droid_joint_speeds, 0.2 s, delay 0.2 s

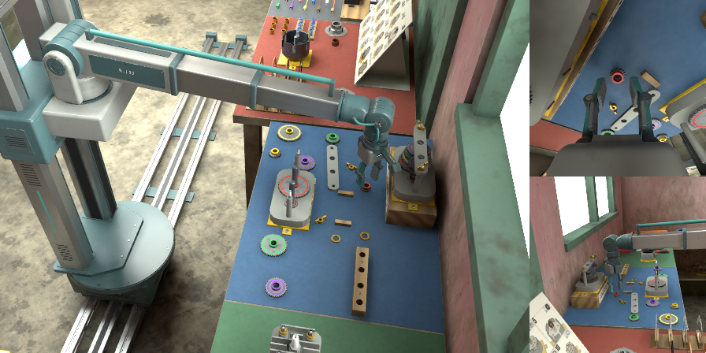R joints 6 87 195 195 0 -87 44, 894 -92 46, 0 0 -100, -76 -65 0, 38. Torso joints 628. Camera 788 -1183 1134, -12 69 -72, 99 17 0

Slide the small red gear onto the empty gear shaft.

[0.00, -0.02, 0.001, 0.002, 0.00, 0.02, 0.00, 0.60, 0.000]
